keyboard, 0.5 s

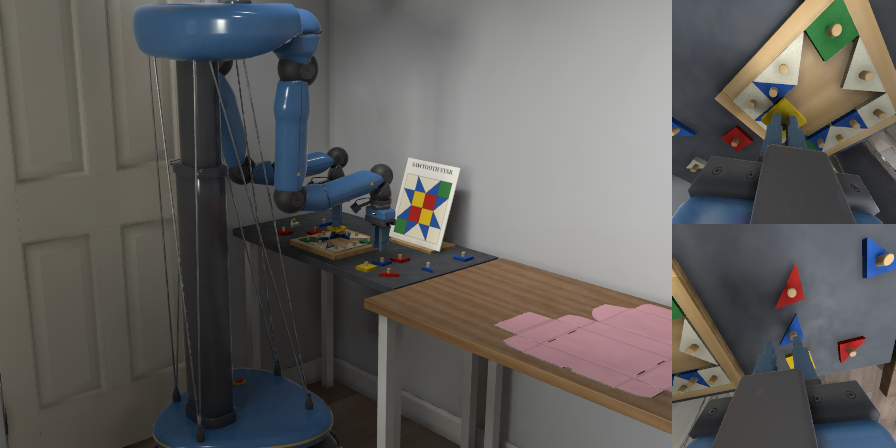R 137 751 2523, 0 100 0, 58 0 -81, 26. L 3 741 2763, 0 100 1, -20 1 -98, 11. Base. Camera 810, 0 26 97, 100 0 0

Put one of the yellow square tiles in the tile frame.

R> d8 f12 s13 q4 L> d6 f17 s17 e2 x11
